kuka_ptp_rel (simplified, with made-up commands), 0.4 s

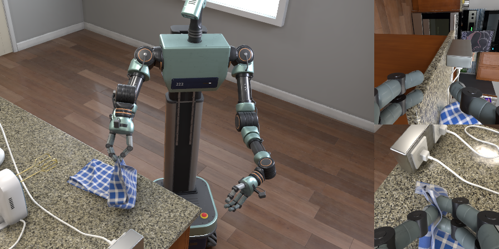R joints 44 22 104 13 -109 104, 642 -379 1164, 62 -17 -77, -26 -97 1, 0, tips 0 -7 146, 12 7 147, -12 5 146. L joints 36 -1 55 72 -58 99, 726 39 966, 53 -81 -24, 10 -22 97, 28, tips 0 23 145, 12 -22 146, -12 -22 146. Torso joints 738. Camera 1742 -362 2061, -81 17 -56, 17 98 6

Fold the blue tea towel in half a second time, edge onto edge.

R: PTP_REL {A1 -3.78, A2 3.68, A3 5.39, A4 -3.21, A5 -1.23, A6 7.90}
